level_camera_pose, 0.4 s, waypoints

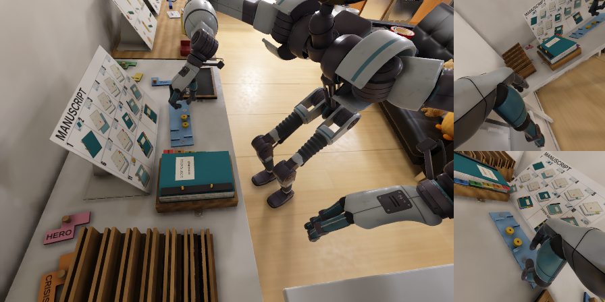R -135 582 715, -6 100 -5, -71 -8 -70, 13, tips 24 34 133, 26 81 135, 9 54 93. L 299 457 175, 0 100 0, 99 0 12, 119, tips 22 14 152, 30 -130 154, 6 -130 154. Base. Camera 614, 6 77 64, 100 -8 0
R466645429494600495429492430013t500500500i500500500m500500500 L575614294500600500599500512119t500500500i500500500m500500500 B500500500

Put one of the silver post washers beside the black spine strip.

R466647430494600495428492431013t500500499i500501500
